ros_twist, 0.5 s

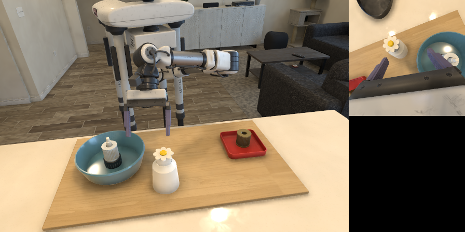R 734 -209 1075, 53 -23 -81, -40 -92 0, 104. Camera 1258 -332 1450, -79 31 -52, 39 92 -4

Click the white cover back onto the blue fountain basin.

twist: {linear: {x: 0.055, y: 0.049, z: -0.001}, angular: {x: -0.01, y: 0.01, z: 0.13}}
gripper: {position: 0.104}
